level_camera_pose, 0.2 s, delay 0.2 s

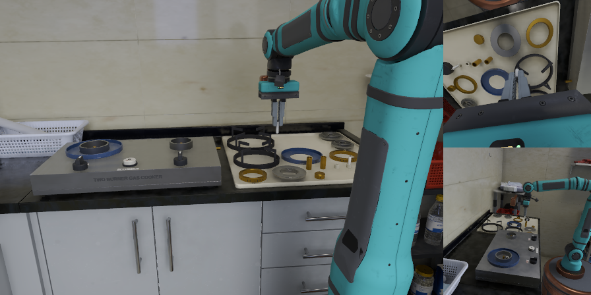R 165 243 1019, 1 100 1, -99 1 -10, 6. Camera 402, 0 30 95, 100 2 0
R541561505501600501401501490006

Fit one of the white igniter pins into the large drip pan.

R506558504500600500401500490000
